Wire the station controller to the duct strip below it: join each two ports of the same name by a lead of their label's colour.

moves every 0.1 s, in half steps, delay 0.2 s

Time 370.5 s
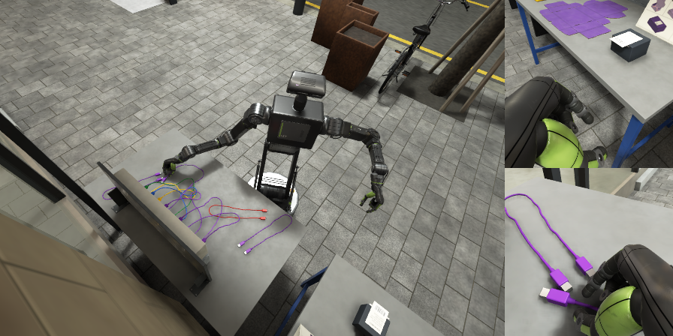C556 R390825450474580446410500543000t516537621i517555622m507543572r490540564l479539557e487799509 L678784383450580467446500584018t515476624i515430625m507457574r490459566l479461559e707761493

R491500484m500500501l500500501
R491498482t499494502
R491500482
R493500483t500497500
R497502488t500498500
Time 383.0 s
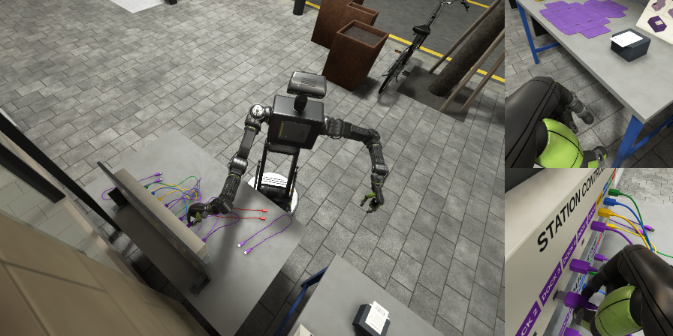C556 R448777353463583458423497564003t516534624i516559625m507545562r490543555l478542550e503761429 L678784383450580467446500584018t515476624i515430625m507457574r490459566l479461559e707761494

R493498498
R493496496501502498500
hold
R498498501500500500500
Rt502515495i503484494m500500501r500500501l500500501
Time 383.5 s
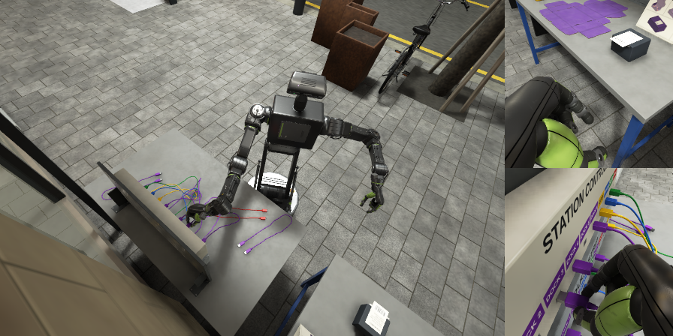C556 R447777352463584459423497564004t516534624i516559625m507545562r490543555l478542550e503758427 L678784383450580467446500584018t515476624i515430625m507457574r490459566l479461559e707761494

Rt502512496i502487495
Rt502517494i503483493
R496500499t503520493i504480492
R495500495t503523491i504477490
R494498493498500499500t503525490i504474488
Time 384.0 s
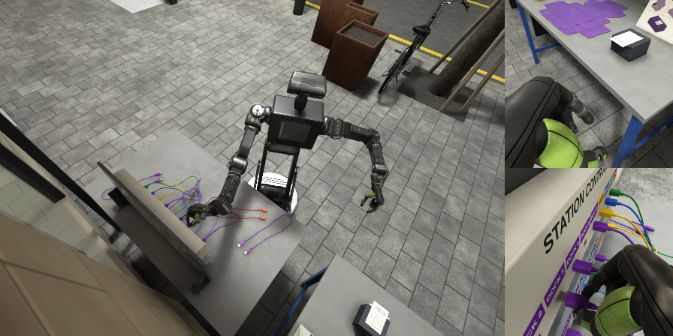C556 R447778352463583459423497564003t516534624i516559625m507545563r490543556l478542551e503758428 L678784383450580467446500584018t515476624i515430625m507457574r490459566l479461559e707761494

R493498489495498497500t504527488i502470485
R495500489
Rt506527488i505471486
R496502495500500500500
hold
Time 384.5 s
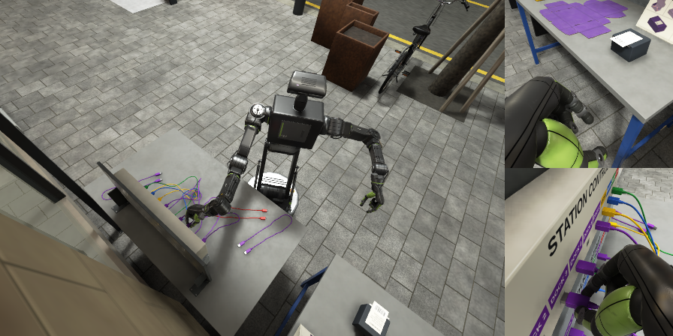C556 R446778351464583458423499564002t515535623i516559625m507545563r490543556l478542551e503756427 L678784383450580467446500584018t515476624i515430625m507457574r490459566l479461559e707761493

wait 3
Rt506526489i506472487
R496500501t502513496i502486495
R497500503t500499500i500501500
R497500503t500498500i500502500
R499500504498500501500t500497500i500503500
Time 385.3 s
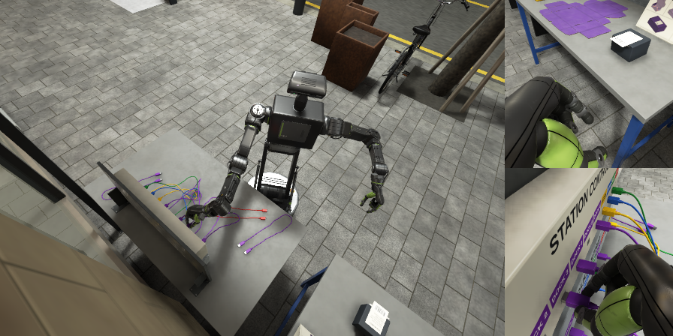C556 R446778351464583458423499564003t515535624i516560625m507545563r490543556l478542551e503756427 L678784383450580467446500584018t515476624i515430625m507457574r490459566l479461559e707761493

R505502509488500508500
R509502516478500517500
R512502520473500522500
R511500518473500522500
R507502511483500513500t500499500m500500502r500499502l500499501
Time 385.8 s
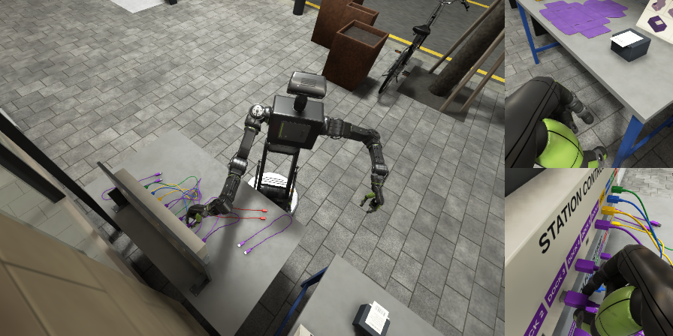C556 R447778353457575449423499564008t515531624i516563625m507545563r490543556l478542551e503769433 L678784383450580467446500584018t515476624i515430625m507457574r490459566l479461559e707761494

R499500504493500504500m500498504r500498503l500499502
Rt500498500m499499507r500497504l501498505
Rt500503501i500496500m499499510r500498508l501498508
Rr500499507
Ri500495500l501499504
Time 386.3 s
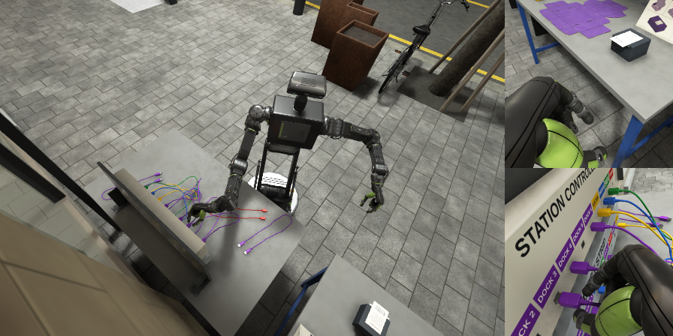C556 R448778354452565442423500564008t515530624i516563625m506543568r490541560l478540554e503774436 L678784383450580467446500584018t515476624i515430625m507457574r490459566l479461559e707761494

Rt500505500i500495500
Rt501506498i501494498
Rt501510497i502491497m500500498r500500499l500500498
Rt501510497i502490497m500500497r500500497
Rl500500497
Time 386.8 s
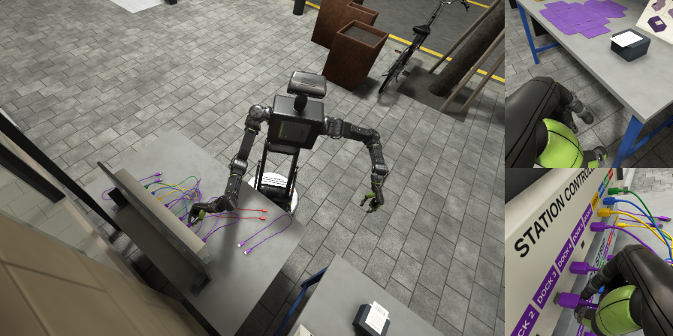C556 R448778354452566442423500564000t515537624i516557625m506543574r490540566l479539560e503774436 L678784383450580467446500584018t515476624i515430625m507457574r490459566l479461559e707761494

Rt500504499i500495499m500500497r500500497
Rm500500497r500501498l500501498
R498500499t500504499
R495500495i501495498m500500499
R492498492
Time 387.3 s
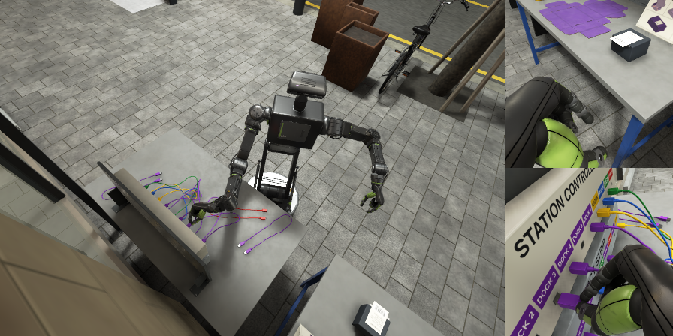C556 R448778354452566442423500564000t515540623i516555625m506544570r490541562l478540556e503774436 L678784383450580467446500584018t515476624i515430625m507457574r490459566l479461559e707761494

R492498486
R490500480
R489502476
R489504474t501505499i501492498m500500499
Rt502505498i502490497r500500499l501500499
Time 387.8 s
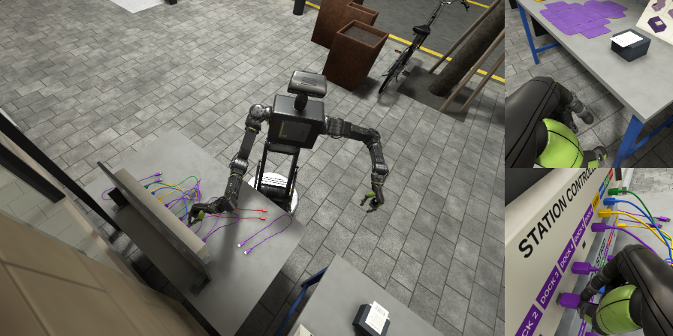C556 R448777353451566443424500565000t514542623i516556625m506544569r490541562l478540556e504771434 L679784384449580467446500584018t515476624i515430625m507457574r490459566l479461559e707761493

R488506480t502506498m500500498r500501498
Rt502507497i502488495l500500498
Rt502509497i503487495m500500497r500501498
Ri503486495r500501497l500501498
R491504484t502510497r500500498
R494502493t501503499i501492497m500500501r500499500l501500500
